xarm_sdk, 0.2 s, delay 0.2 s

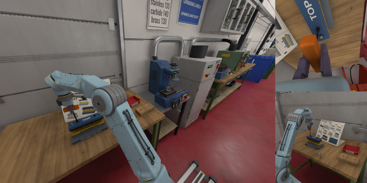R 590 221 222, 0 0 -100, -99 14 0, 21. Base. Camera 16 134 585, 73 -49 -48, -56 -83 0
arm.set_servo_cartesian([589.7, 221.5, 221.9, -179.8, 0.2, -97.9])
arm.set_gripper_position(247)
base.move(0.0, 0.0, 0.0)

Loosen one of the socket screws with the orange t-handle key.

arm.set_servo_cartesian([589.7, 216.9, 221.4, -179.5, -0.2, -75.1])
arm.set_gripper_position(0)
base.move(0.0, 0.1, 0.0)
